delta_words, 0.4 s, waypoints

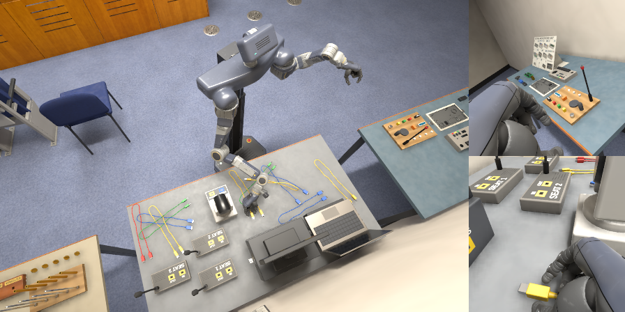R 104 1462 299, 20 79 -58, -95 0 -33, 14, tips 14 26 124, 15 67 125, 6 43 69, -10 40 62, -22 40 55. L 681 1046 962, 33 88 -33, -94 34 -3, 17, tips 15 -24 124, 15 -69 125, 6 -44 74, -10 -40 66, -21 -39 59. Base. Camera 1477, 0 90 43, 100 0 0

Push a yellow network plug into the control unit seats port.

R up 2 away 1 open 2t501498501i500501500m500500504r500500505l500500504 L right 0 open 1t500500500i500500500m500500500r500500500l500500500 B500500500
